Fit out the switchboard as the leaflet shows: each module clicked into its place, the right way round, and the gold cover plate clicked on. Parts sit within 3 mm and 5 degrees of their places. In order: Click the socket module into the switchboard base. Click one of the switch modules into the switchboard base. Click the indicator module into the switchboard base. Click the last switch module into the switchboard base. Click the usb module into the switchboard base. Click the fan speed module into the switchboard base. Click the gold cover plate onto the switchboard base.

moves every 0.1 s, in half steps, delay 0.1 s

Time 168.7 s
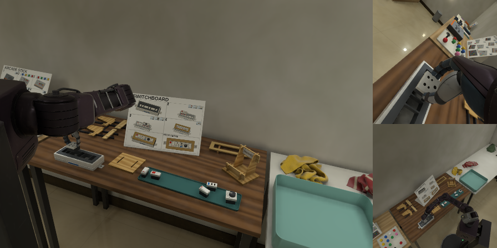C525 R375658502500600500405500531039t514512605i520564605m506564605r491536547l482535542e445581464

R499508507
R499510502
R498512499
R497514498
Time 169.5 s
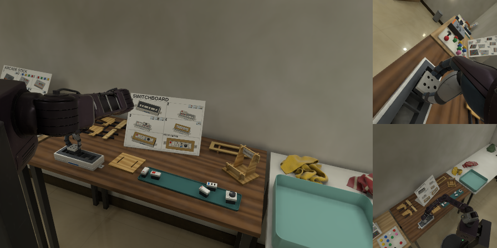C525 R375663503500600501405500530039t514512605i520564605m506564605r491536547l482535542e444585463

hold
R500504497
R498506499
R498508499
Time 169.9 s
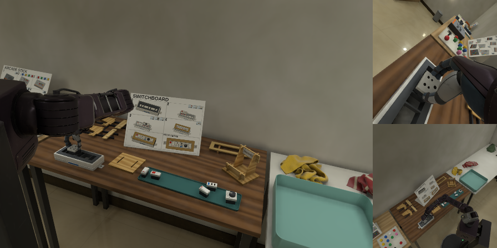C525 R375663503500600501405500530039t513512605i520564605m506564605r491536547l482535542e444586463

hold
hold
hold
R500506497
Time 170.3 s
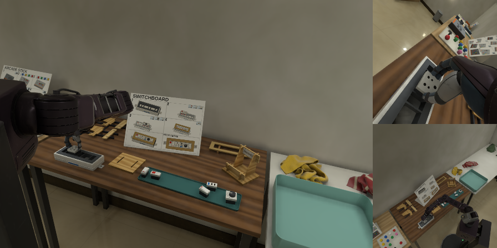C525 R375665503500600501405500530039t513513605i520564605m506564605r491536547l482535542e443587463

R500514497
R498522496
R498522496
R498522499
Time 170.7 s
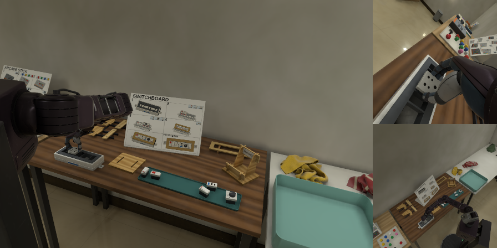C525 R375667503500600501405500530039t513513605i520564605m506564605r491536547l482535542e443589463

R498520499
R500520497
R500522497
hold
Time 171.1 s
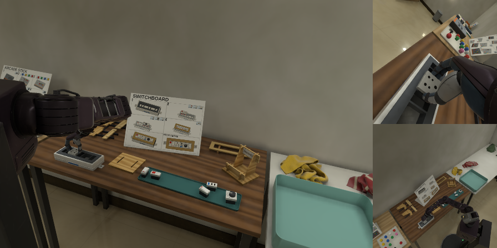C525 R375669503499600502405499530039t513512604i520564605m506564605r491536547l482535542e442592462

hold
hold
R500510497t501513498i499494499m500494499
R500500497t500499500i500499500m500499500
R501496498t500498500i500502500m500502500
